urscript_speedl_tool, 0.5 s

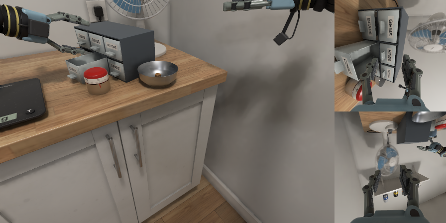R 166 42 548, -81 11 58, -58 0 -81, 50. L -247 135 549, 61 37 70, 24 -93 28, 63. Camera 1126, 0 59 81, 100 0 0

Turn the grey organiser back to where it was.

speedl(in_tool([0.000, 0.000, 0.000, 0.00, 0.00, 0.00]), a=5) # right
rq_move(133) # right
speedl(in_tool([-0.006, -0.007, 0.035, 0.01, 0.00, 0.01]), a=5) # left
rq_move(101) # left
